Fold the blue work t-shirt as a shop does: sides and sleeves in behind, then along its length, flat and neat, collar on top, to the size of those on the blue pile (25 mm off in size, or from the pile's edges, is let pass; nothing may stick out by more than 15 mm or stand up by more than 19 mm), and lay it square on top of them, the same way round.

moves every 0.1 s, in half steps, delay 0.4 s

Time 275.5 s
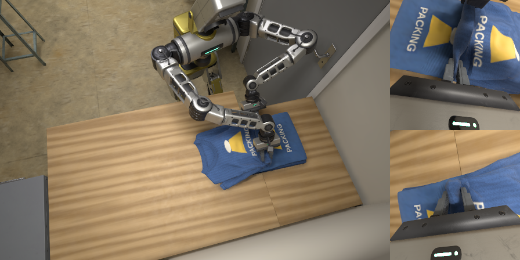C567 R592784334520585452404508474030e510726371 L582784379523576440404508473008e625711446

R492482491503500501500
R486488489
R476492484
R465494480501500502496
R457494475502500504500
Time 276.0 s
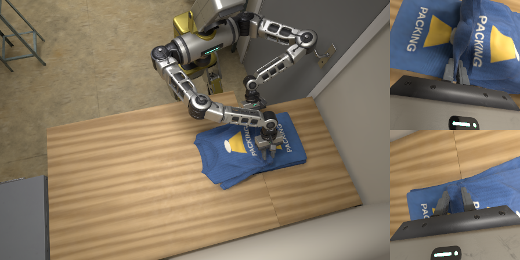C567 R591774333520586453404508474030e509721371 L582784379523576440404508473008e625711446

R451494473502500504494
R446496471
R443498470501502502497
R443498470502502504500
R446498471503500503497
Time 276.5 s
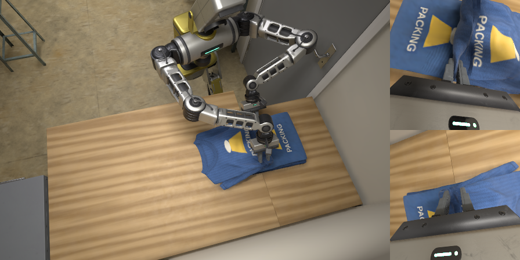C567 R582772328518587454404506474024e500719366 L582784379523576440404508473008e625711446

R449500472
R449502474501500502496
R450508476
R449512474501502502496e457500492
R448516475e462500493
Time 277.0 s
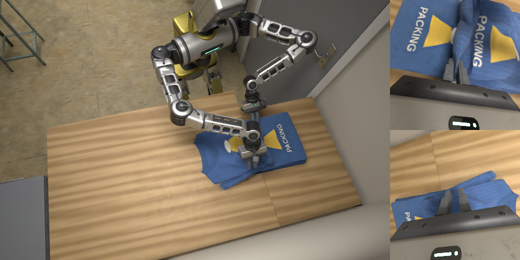C567 R569771320516588455403505475018e490719362 L582784379523576440404508473008e626711446

R448518475501500502500
R446522476
R446526476501500502491
R445528474
R448526477
